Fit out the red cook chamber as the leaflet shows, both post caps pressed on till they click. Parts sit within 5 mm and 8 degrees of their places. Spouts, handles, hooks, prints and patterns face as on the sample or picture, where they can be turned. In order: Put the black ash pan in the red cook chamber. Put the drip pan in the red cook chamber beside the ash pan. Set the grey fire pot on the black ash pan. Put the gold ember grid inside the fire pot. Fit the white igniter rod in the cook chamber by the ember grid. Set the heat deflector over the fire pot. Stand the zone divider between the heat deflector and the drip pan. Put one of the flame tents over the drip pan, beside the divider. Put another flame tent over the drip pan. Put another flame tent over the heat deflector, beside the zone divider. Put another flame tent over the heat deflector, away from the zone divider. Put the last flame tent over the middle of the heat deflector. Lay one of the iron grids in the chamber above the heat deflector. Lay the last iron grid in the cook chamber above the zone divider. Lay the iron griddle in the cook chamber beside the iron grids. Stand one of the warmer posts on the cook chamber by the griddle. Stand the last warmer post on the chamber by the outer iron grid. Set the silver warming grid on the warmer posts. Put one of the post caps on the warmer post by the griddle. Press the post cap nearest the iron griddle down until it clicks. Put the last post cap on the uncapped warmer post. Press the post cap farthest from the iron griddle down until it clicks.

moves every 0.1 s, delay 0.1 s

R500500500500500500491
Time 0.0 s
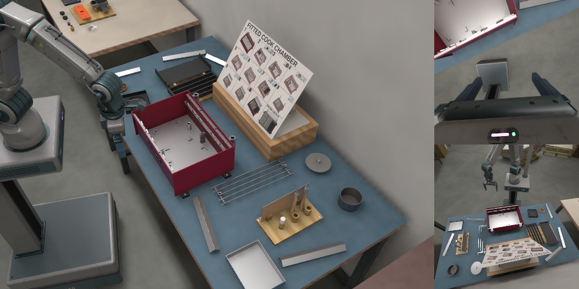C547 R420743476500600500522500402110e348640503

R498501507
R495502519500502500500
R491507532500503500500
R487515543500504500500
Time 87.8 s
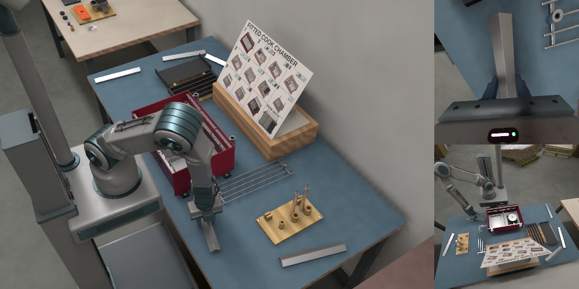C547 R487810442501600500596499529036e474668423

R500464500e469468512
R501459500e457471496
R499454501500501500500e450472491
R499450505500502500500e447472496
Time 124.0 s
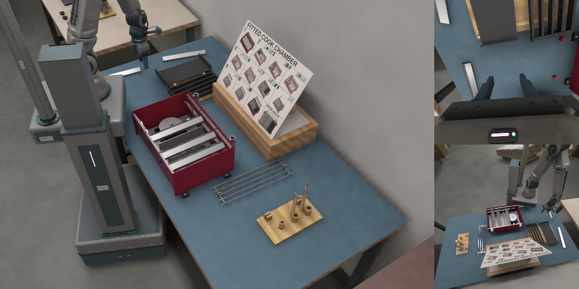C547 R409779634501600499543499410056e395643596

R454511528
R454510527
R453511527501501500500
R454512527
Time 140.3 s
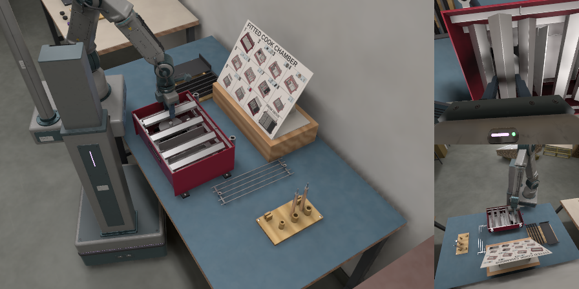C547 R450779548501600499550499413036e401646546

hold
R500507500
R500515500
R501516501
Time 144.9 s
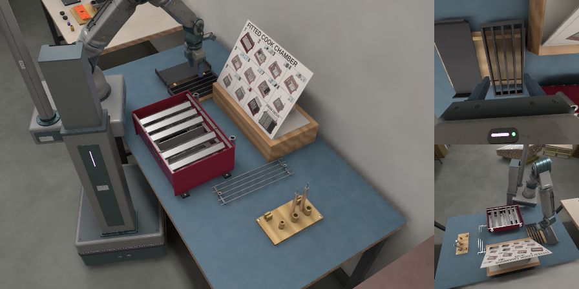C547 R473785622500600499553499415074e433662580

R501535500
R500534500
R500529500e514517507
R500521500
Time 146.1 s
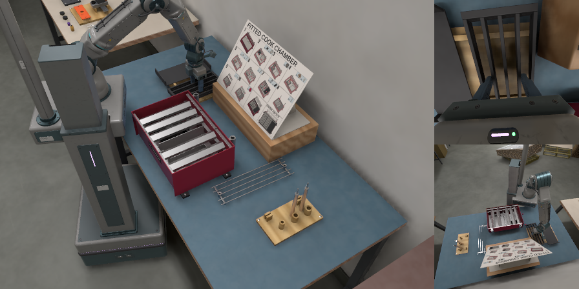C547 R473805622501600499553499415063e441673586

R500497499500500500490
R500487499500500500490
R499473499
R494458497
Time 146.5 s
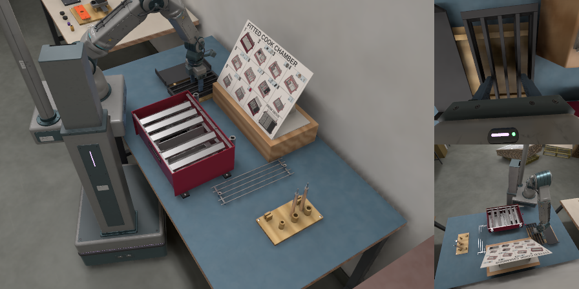C547 R473800622501600499553499415063e439669584

R488447492
R480449485e465465478
R472457479
R464469474500501500500
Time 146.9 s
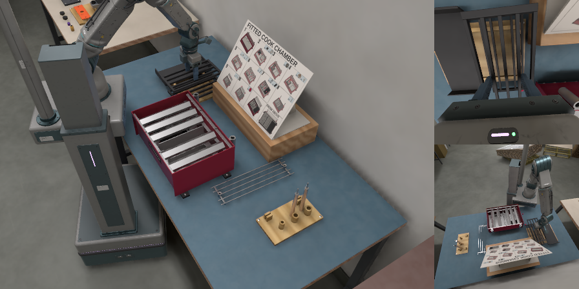C547 R465781616501600499553499415063e424655576

R460477470
R460483465
R464485461
R470486456500501501500
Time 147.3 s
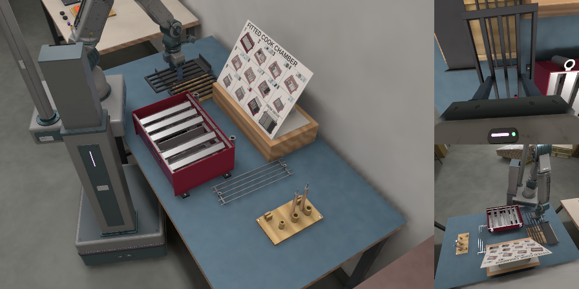C547 R447773600501600500552499415063e406644570

R477486452
R487486448
R495486447499501500500e473494488
R503488447e482497487
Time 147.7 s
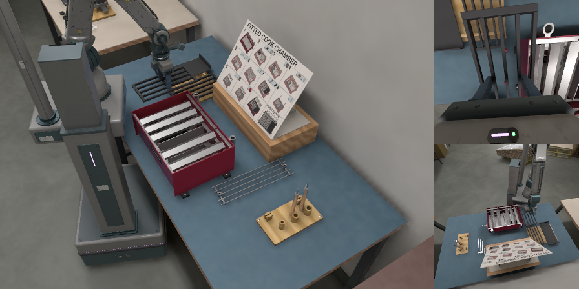C547 R442768581501600499551499414063e392639565

R508490446500501500500e489500488
R510495448
R509501451
R507511466
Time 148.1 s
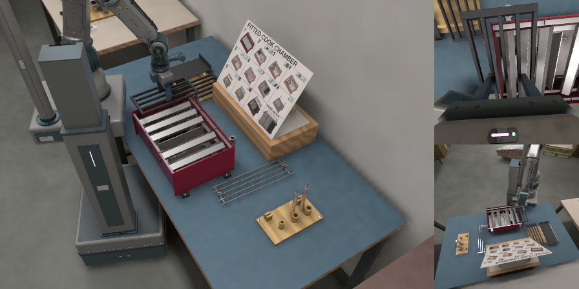C547 R445767559500600500551500414063e390640558

R504517483500501500500
R502512495
hold
hold
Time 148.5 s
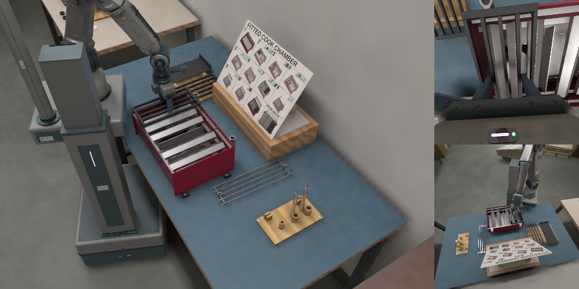C547 R446773554500600500550500413063e395642554

hold
R501503501
R501508501499500499500
R500510501
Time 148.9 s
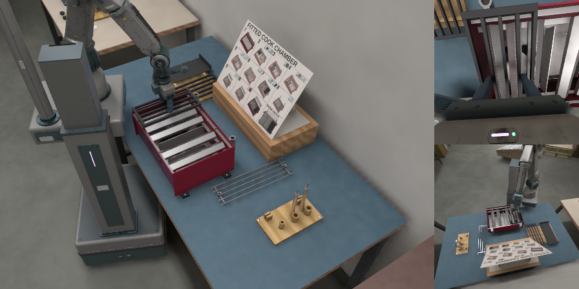C547 R447775554501600499550499413063e397643553

R500508501
R499507500
R500507500
R500503500
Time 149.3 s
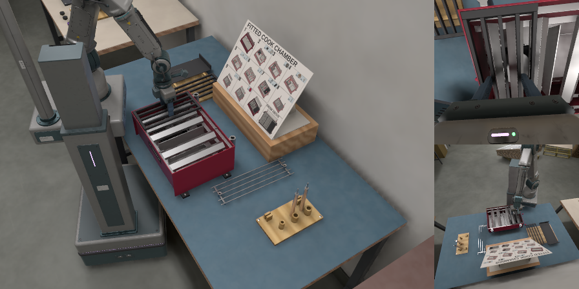C547 R447780554501600499550498413063e402645552

hold
R499498500
hold
R500500500500500500510
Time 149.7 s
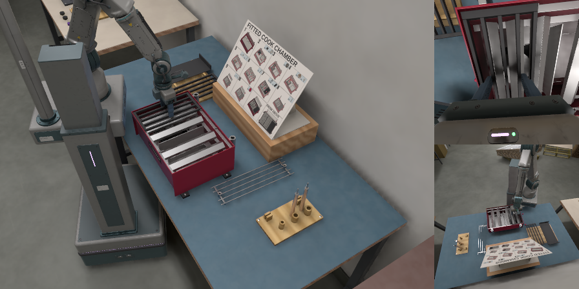C547 R446780554501600499550499413063e402645552

R500500500
hold
hold
R500498500
R500488502
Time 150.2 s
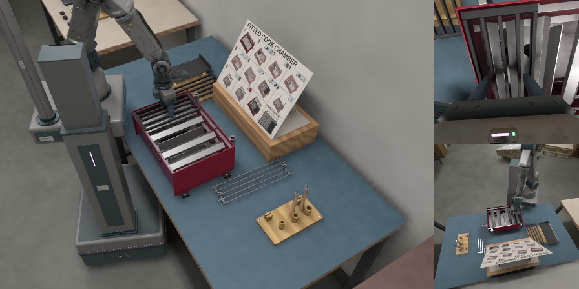C547 R447780554501600499550498413073e402645552

R502478506500500501500
R507476520e488493511
R514481536499500502500e499497514
R519489546498499503500e512502514
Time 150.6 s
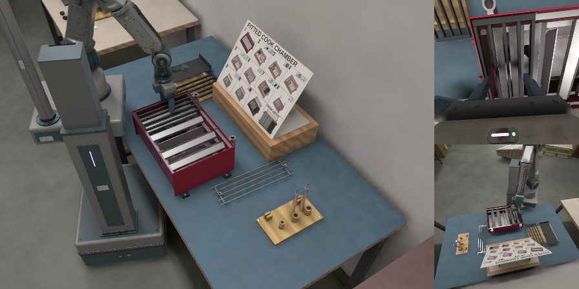C547 R449772560500600499550499413073e397642557

R520495549498499503500
R519499549498499504500
R519500549498499504500
R519501550498499504500
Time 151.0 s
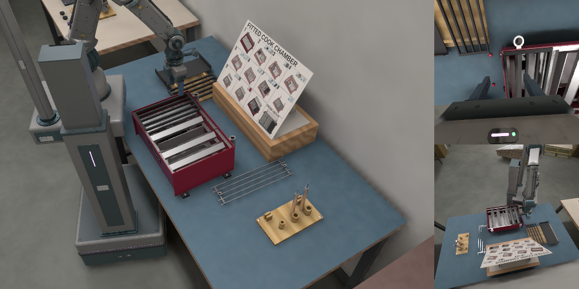C547 R457770581495600495551499414073e408646563

R519501550498499503500
R519501549499499503500e531517516
R518502549499500503500e531519516
R519504548499500503500
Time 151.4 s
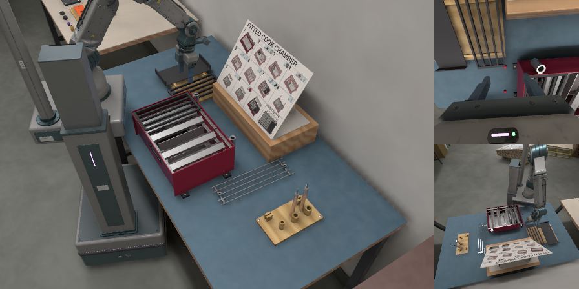C547 R465770602489599492552499415073e421653570

R518505547499499502500
R514507538499499502500
R509508526499500501500
R505506513
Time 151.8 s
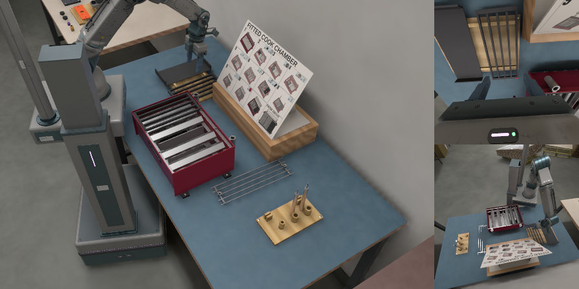C547 R472773620486598490553499415073e431661579

hold
hold
hold
R500512500
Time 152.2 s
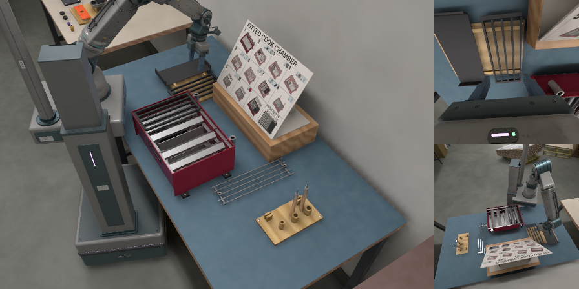C547 R473774622486598490553499415073e432661580

R500524500
R500535500e517518503
R501539499e519521504
R500541499e519522506
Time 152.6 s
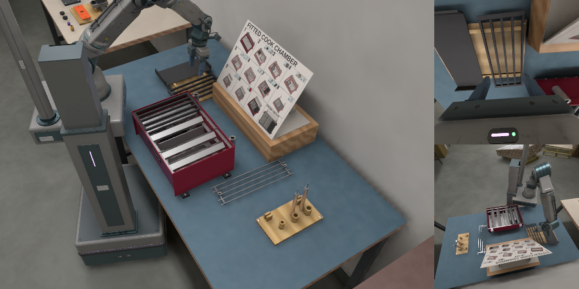C547 R473785622486598490553499415073e438668582

R500540500
R500537500
R501532500
R500523500
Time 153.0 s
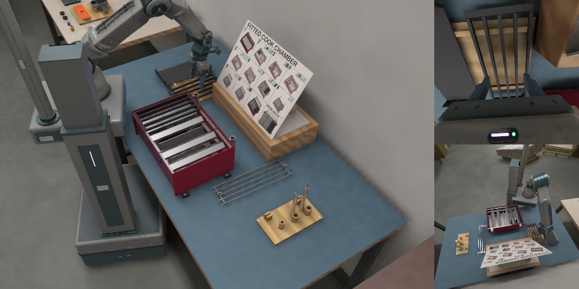C547 R473803622486598490553499415073e445678585

R500515500
R500507500
R500502500
hold
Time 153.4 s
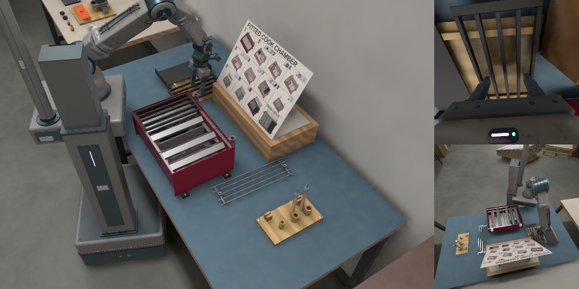C547 R473807622486598490553499415073e446680587

R500500500500500500460
R500500500500500500460
R500500500500500500460
R500500500500500500490
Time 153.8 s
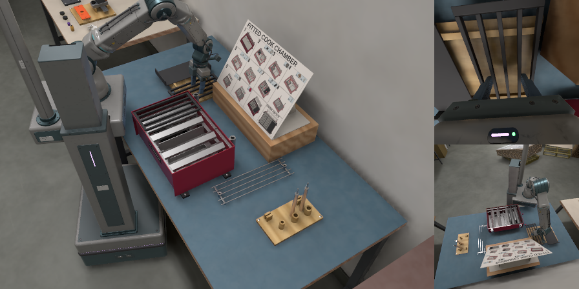C547 R473807622486598490553499415062e447680587

R500497500500500500490
R500486500500500500490
R500471500e489482491
R500454500e482473487
R499443500e477469487
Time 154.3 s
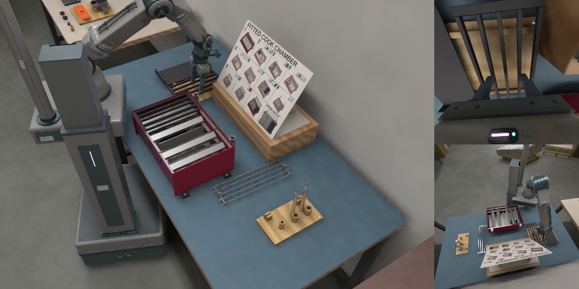C547 R473797622486598490553499415062e442674584

R499439501e474467488
R499440501
R499441499
R498441496
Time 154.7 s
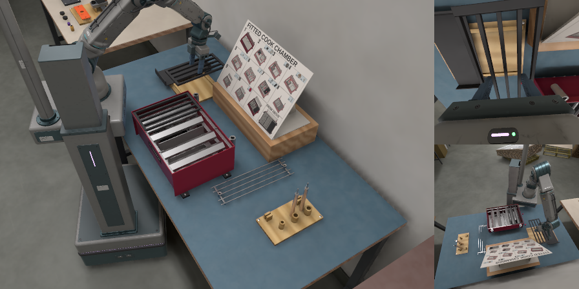C547 R473772622486598490553499415062e431661579

R495443490
R492446483e467475485
R487454472
R483463461
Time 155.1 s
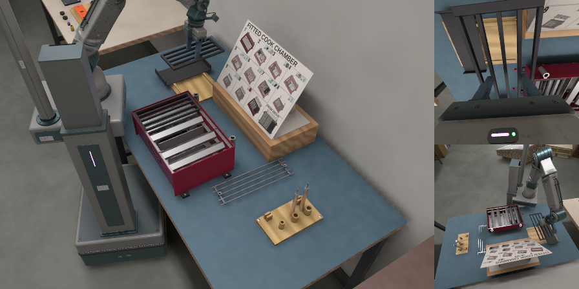C547 R469750615486599490553499415062e416650574

R479474454500501500500
R478484450
R480493446
R483499444
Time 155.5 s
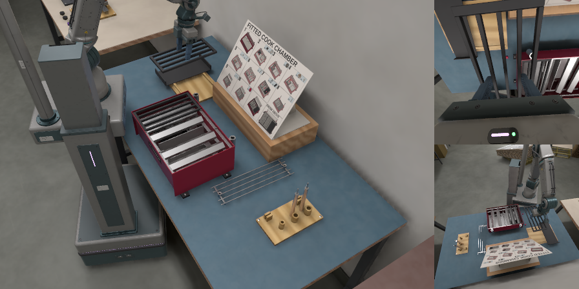C547 R460743594486599491553499415062e399641569

R487504444499501501500
R490508444
R495512445e496500486
R499515446500501500500
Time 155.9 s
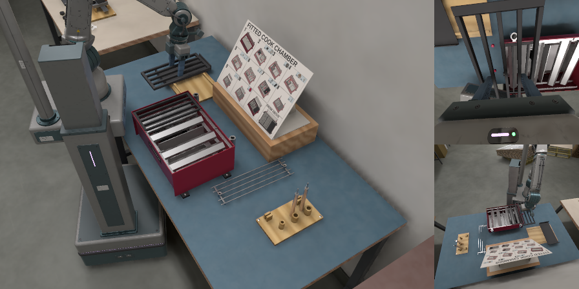C547 R456747570486599490552499415062e393640565

R503519447
R506521449500501500500
R508523450
R510525451499501500500e521514471
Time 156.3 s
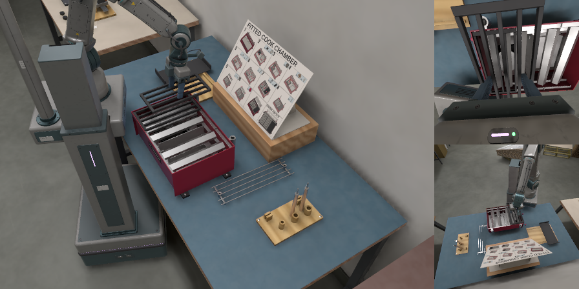C547 R458757548486599491551500414062e399643556

R510527452
R510528456
R507525468
R505522481
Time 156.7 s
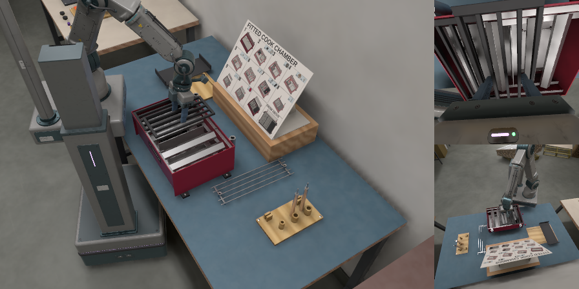C547 R461770530485598490551499414062e408650545

R502512493
R501503499
hold
hold
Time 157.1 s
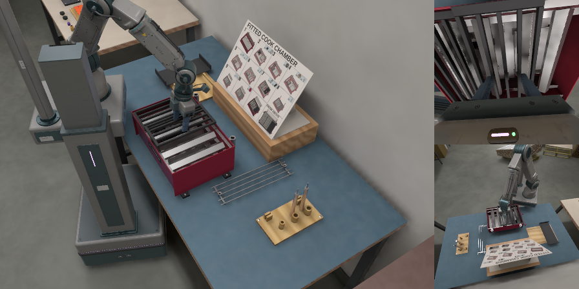C547 R461773528485598490551499414062e410652543

R501502500
R501507500
R501509501
R500508501
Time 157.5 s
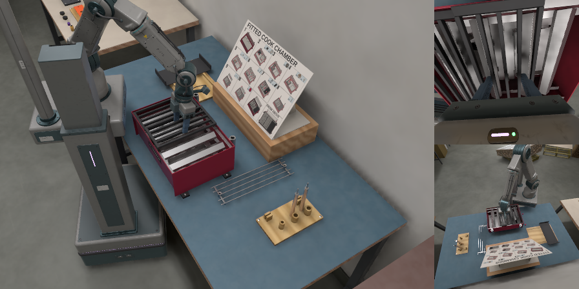C547 R462777528486598490550499414062e412653542

R500507500
R500507500
R500504500
hold
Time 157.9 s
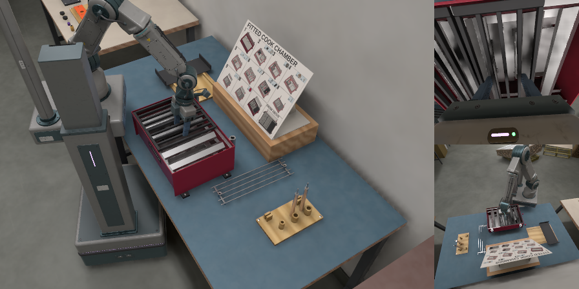C547 R462779527485598489551498414063e414655542

hold
R499496501
R499491501
R500486500
R500485500e492495500
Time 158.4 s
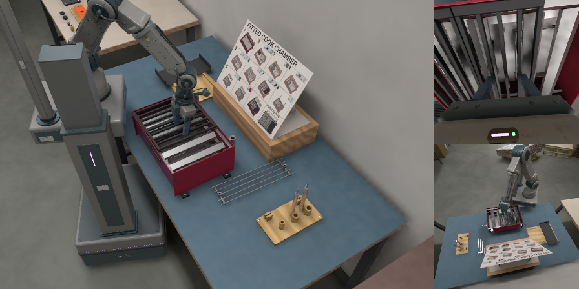C547 R462777528485598490551499414062e412654542

R500490500
hold
hold
hold
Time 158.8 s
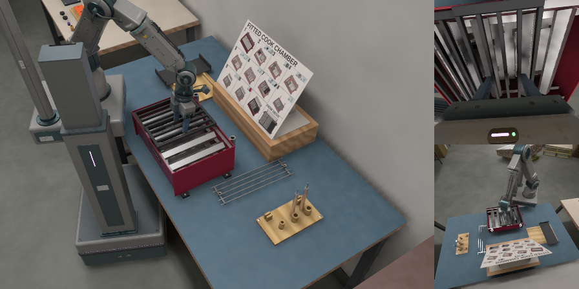C547 R462775528486598490550499414062e411653542

R500501500
R500504499500500499500
R500506500
R500505500
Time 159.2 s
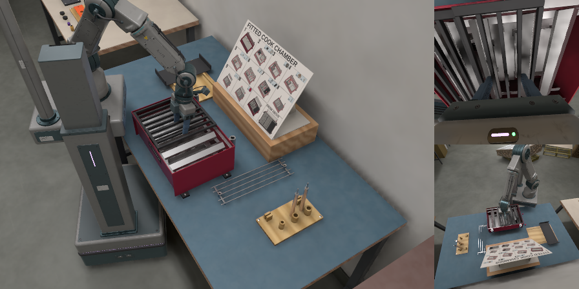C547 R462777527486599490550498414062e412654541

R500505501
R500505500
hold
R500501501
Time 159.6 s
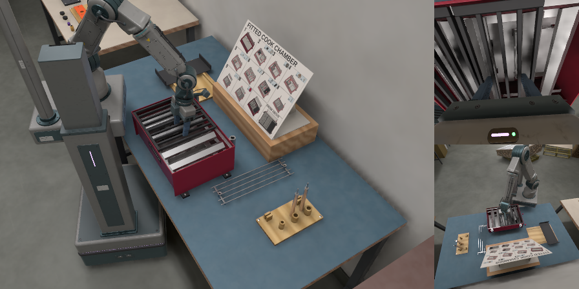C547 R462779527486598489551498414063e414655541

hold
hold
R500496501
R500491501
R500486500
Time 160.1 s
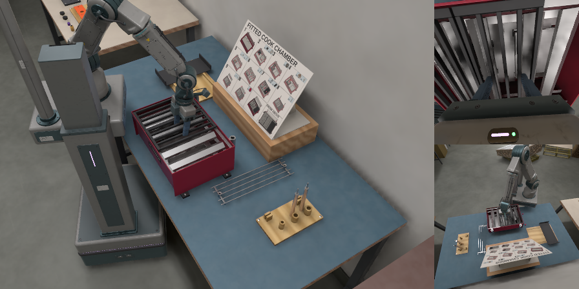C547 R462778528486599490551499414063e413654541

R499485500
R500489500500500500500
hold
hold
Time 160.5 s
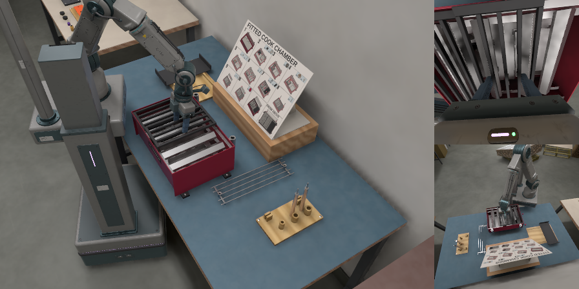C547 R462775527486599491550499414062e411652542

hold
R500501501
R501504501
R501506501
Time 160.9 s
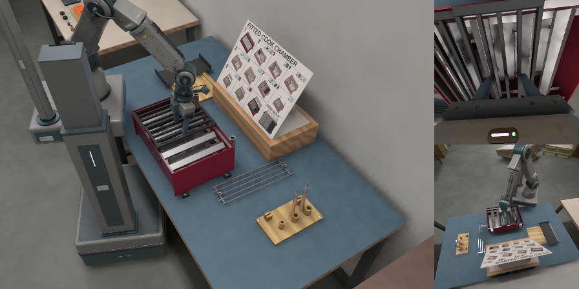C547 R462776528486599491550499414062e412653542

R500506501
R500506501
R500505500
R500503500
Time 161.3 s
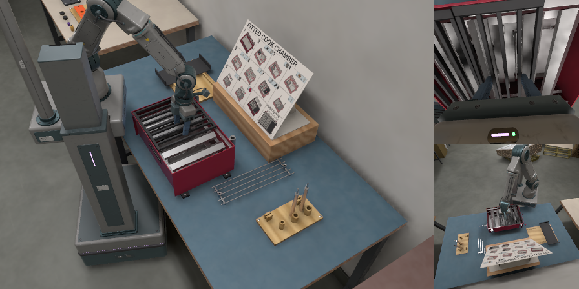C547 R462780528486599491550499414062e414655541

hold
hold
R500498500500500500500
hold
R500500500500500500510
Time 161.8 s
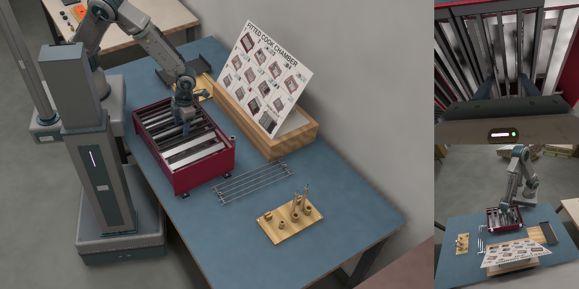C547 R462780528486599491550499414063e414655541

hold
hold
hold
R499499500
R499489500
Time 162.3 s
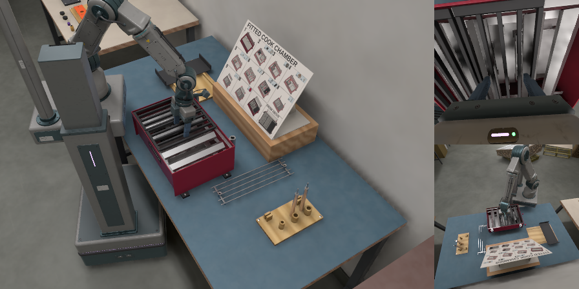C547 R462780528487599491550499414073e414655541

R500478501
R500474501e484490504
R500476500
R500485499
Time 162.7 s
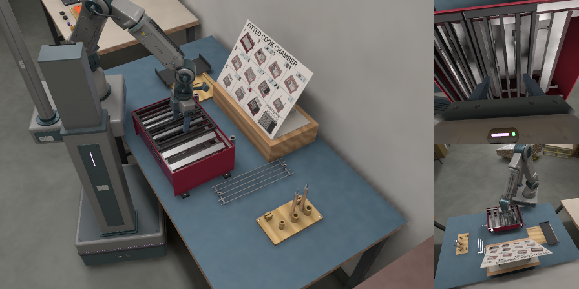C547 R462770528487599491550499414073e408651543

hold
hold
hold
B499500500
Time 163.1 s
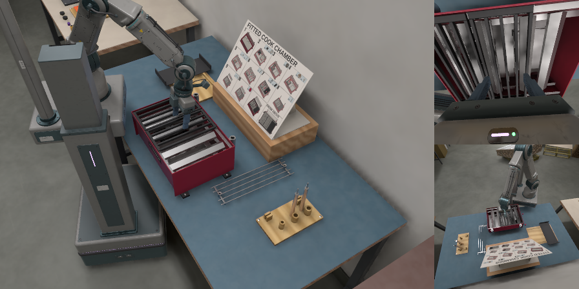C547 R462769528486599491550499414073e407650543

B491500497
B476500492
B460500487
B451501483
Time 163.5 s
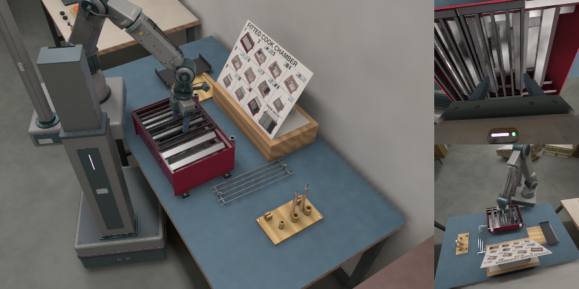C547 R462769518486599491549499413073e408650534

B450501483
B458501486
B472500492
hold
